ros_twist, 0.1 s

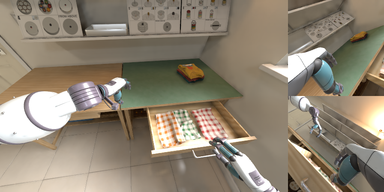R 327 -380 809, 81 8 -58, 54 27 80, 35, tips 22 30 153, 30 86 155, 6 86 154. L 649 41 925, 33 -18 -93, -82 44 -37, 75, tips 21 -11 153, 30 -106 155, 6 -106 155. Base. Head -9 46. Camera 235 -12 1324, 69 -10 -72, -15 -99 0

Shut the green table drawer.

right_twist: {linear: {x: -0.076, y: 0.000, z: -0.038}, angular: {x: 0.36, y: -0.20, z: -0.34}}
right_gripper: {position: 0.034}
right_thumb: {thumb_x: 0.000, thumb_y: 0.000, thumb_z: 0.000}
right_index: {index_x: 0.000, index_y: 0.000, index_z: 0.000}
right_middle: {middle_x: 0.000, middle_y: 0.000, middle_z: 0.000}
left_twist: {linear: {x: 0.001, y: 0.041, z: -0.001}, angular: {x: -0.02, y: -0.05, z: 0.11}}
left_gripper: {position: 0.076}
left_thumb: {thumb_x: 0.000, thumb_y: 0.000, thumb_z: 0.000}
left_index: {index_x: 0.000, index_y: 0.000, index_z: 0.000}
left_middle: {middle_x: 0.000, middle_y: 0.000, middle_z: 0.000}
cmd_vel: {linear: {x: 0.000, y: 0.000}, angular: {z: 0.00}}
head: {pan: 0.00, tilt: 0.00}
